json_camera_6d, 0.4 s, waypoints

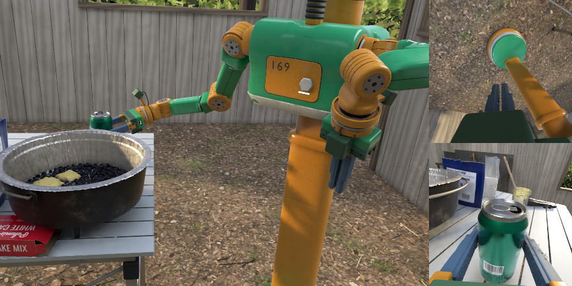R -356 -32 1165, -86 36 -37, -49 -36 79, 64. L 218 72 680, 5 73 68, -69 -47 56, 3. Camera 508, 5 -93 -37
{"right": {"position": [-0.356, -0.032, 1.165], "rotation": [-0.150, -0.862, -0.484, -0.488, -0.361, 0.795], "gripper": 0.064}, "left": {"position": [0.218, 0.072, 0.680], "rotation": [-0.726, 0.494, -0.479, -0.686, -0.467, 0.558], "gripper": 0.003}}

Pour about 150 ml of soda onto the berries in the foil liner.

{"right": {"position": [-0.357, -0.029, 1.167], "rotation": [-0.150, -0.862, -0.484, -0.488, -0.361, 0.795], "gripper": 0.055}, "left": {"position": [0.218, 0.072, 0.680], "rotation": [-0.726, 0.494, -0.478, -0.686, -0.467, 0.558], "gripper": 0.007}}
